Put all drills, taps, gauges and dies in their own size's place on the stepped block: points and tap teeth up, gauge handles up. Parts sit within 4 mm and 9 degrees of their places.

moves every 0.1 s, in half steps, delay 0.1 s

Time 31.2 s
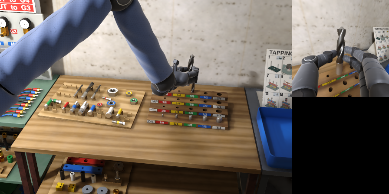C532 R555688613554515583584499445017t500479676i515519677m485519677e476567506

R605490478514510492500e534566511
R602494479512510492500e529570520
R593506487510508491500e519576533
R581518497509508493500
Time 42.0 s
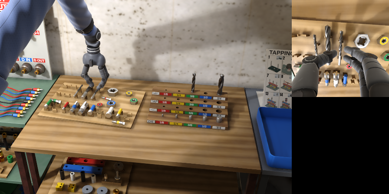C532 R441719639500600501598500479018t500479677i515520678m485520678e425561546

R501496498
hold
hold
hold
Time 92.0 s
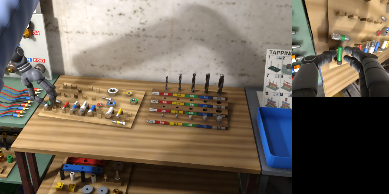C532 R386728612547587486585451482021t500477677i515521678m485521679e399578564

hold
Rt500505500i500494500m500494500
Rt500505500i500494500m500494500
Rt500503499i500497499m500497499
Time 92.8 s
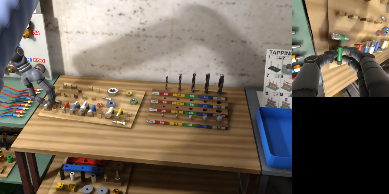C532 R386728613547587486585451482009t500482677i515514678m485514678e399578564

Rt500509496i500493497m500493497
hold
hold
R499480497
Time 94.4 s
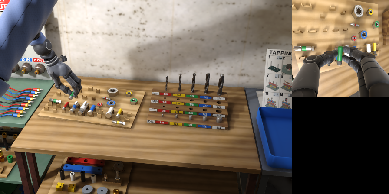C532 R421713609537592515587471460009t500482676i515514678m485514678e432555537

R601486483530504505500e575486433
R603490484531504503500e581498435
R606492485532502500500e574502436
R607492483533502498500e566504440
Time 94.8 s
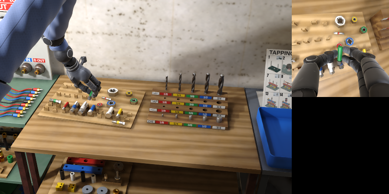C532 R444711606534587535587485453009t500482676i515514678m485514678e445548521

R607490483531502497500e559506446
R609492484532504495500e555510452
R606494485531504493500e549518461
R606496485530504490500e546522470
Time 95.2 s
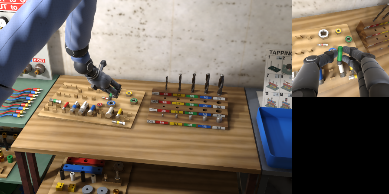C532 R467710604537576553586494449009t500482676i515514678m485514678e458548507

R608496486530504490500e539524481
R608498486530504488500e523524500
R608498486529504486500e522530509
R608498486527506485500
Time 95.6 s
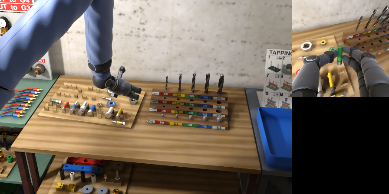C532 R491710601544560567584499445009t500482676i515514678m485514678e465551502

R608500488527508485500
R608504488526508482500
R609502489525508480500
R608504488525510480500
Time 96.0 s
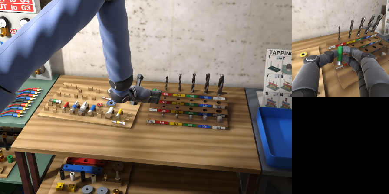C532 R515710599554541573581500441009t500482676i515514678m485514678e471559504

R606504487525510480500
R608506488525510480500
R607506490525510480500
R597514492522510481500
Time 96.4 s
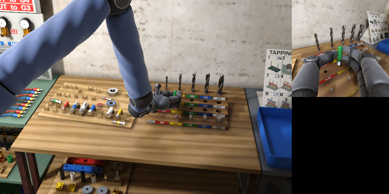C532 R539711596564520575576500435009t500482676i515514678m485514678e474572514

R583522496517508483500
R556528500511506489500
R528528504507504494500
R509518504
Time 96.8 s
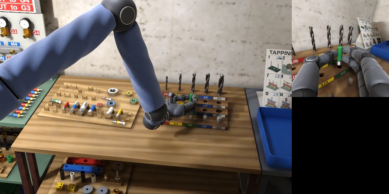C532 R554716596568506573573500431009t500482676i515514678m485514678e477589522

Rt500512495i500492497m500492497
Rt500509496i500494498m500494498
hold
hold
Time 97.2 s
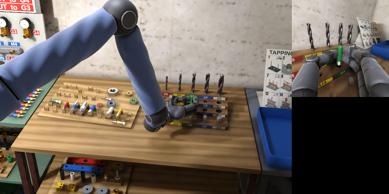C532 R555717596569504572572500431010t500482676i515515678m485515678e478592523

hold
R498498499
R498498499
hold
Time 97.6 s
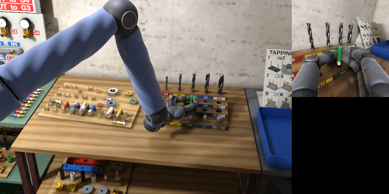C532 R555718597569504572572500431010t500482676i515515678m485515678e478592523

hold
hold
hold
hold
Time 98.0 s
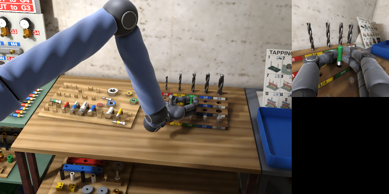C532 R555718597569504572572500431010t500482676i515515678m485515678e478592523

hold
hold
hold
hold
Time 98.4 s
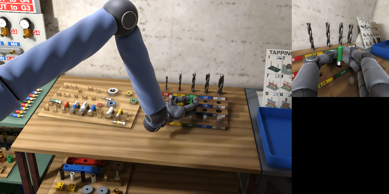C532 R555718597569504572572500431010t500482676i515515678m485515678e478592523

hold
hold
hold
R499500497498500499500
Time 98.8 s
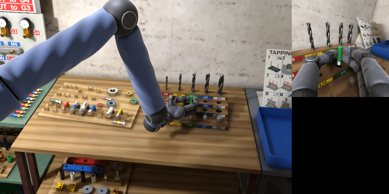C532 R555718597569504572572500431010t500482676i515515678m485515678e478592523

R499504497
R499506497
R499506497
R499506497e511526498
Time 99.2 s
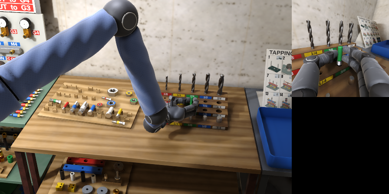C532 R555719597569505572572499431010t500482676i515515678m485515678e478593523

R499508497
R500510496
R499510497
R499506497
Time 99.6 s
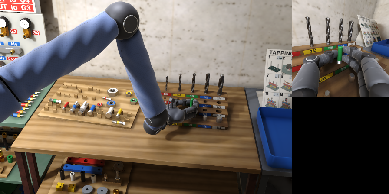C532 R555722596569505572572499431010t500482676i515515678m485515678e479596523

hold
R499496497
hold
Rt500507497i500495498m500495498
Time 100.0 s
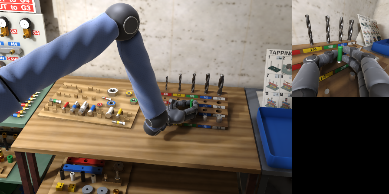C532 R555723597569505572572499431010t500482676i515515678m485515678e479597524

Rt500502499i500498499m500498499
Rt500499500i500501500m500501500
Rt500498500i500502500m500502500
Rt500497500i500503500m500503500
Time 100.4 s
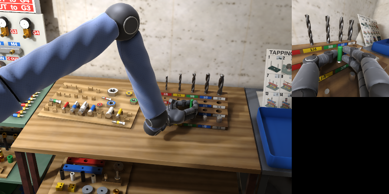C532 R555723597569505572572499431013t500481676i515516678m485516678e479597523

Rt500497500i500504500m500504500
Ri500504500m500504500
Ri500503500m500504500
R496496494i500502500m500502500
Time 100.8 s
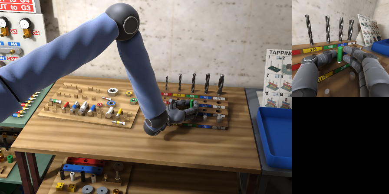C532 R555723597569505572572499431020t500478676i515520678m485520678e479597523

R486490486
R477482476
R477480472
R480482475
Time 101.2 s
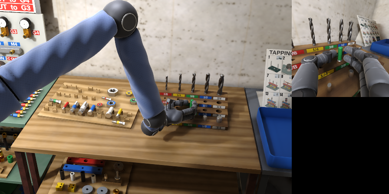C532 R552721593569505572572499431021t500477676i515521678m485521678e478595524

R487488484
hold
R499498497
hold
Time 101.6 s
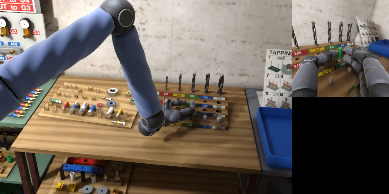C532 R550719591569505572572499431021t500477676i515521678m485521678e476593526

R497494497t500495500i500505500m500505500
R488478491497500501500t500487500i500513500m500513500
R478464485494500504500t500480500i500520500m500520500
R465460484488500510500t500482500i500518500m500518500
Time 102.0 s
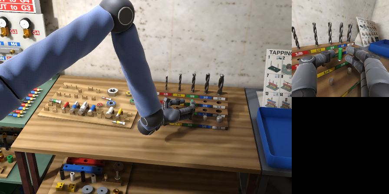C532 R548717590569506572572498431038t500469676i515529678m485529678e475591525

R454468486480500518500i500512500m500512500
R449476487475500525500
R449484487474500529500
R450488489471500530500
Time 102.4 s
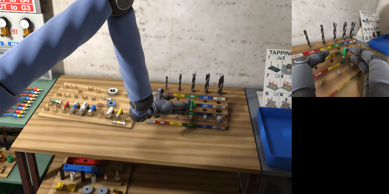C532 R539712588567526570572499431067t500455676i515544678m485544678e475572511

R450490489470502529500
R448488491470502527500
R445488492470500527500
R445490492470498529500
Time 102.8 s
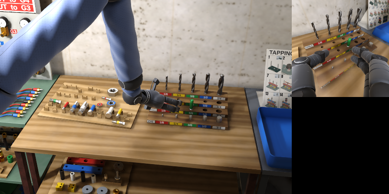C532 R528711585559552561572499431067t500454676i515544678m485544678e474557497

R443492491470498529500
R442494490470496527500
R439496491472494528500
R436498493472492528500
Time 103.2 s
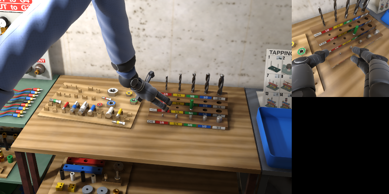C532 R516711583545575549573500432067t500454676i515544678m485544678e467547492

R435500490471492525500
R433502489469490525500
R430502492469488525500
R426504491472486523500
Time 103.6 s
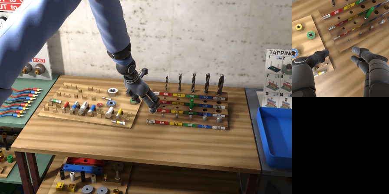C532 R501712581528590533577500436067t500454676i515544678m485544678e462542492

R425508488472484522500
R423510489471482521500
R423512489471482521500
R428518492474482518500
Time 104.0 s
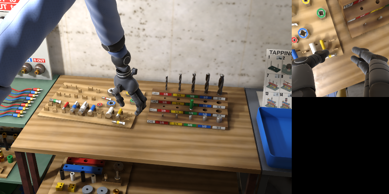C532 R484714578510598515584500446067t500454676i515544678m485544678e458541496

R435526492477482515500
R456532492484488509500
R478532496492494505500
R493518497
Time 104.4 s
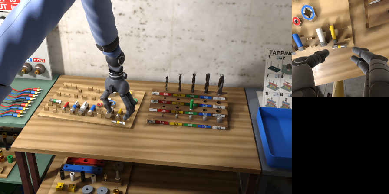C532 R473720576501600501589500454067t500454676i515544678m485544678e456544504

hold
hold
hold
Rm500492500
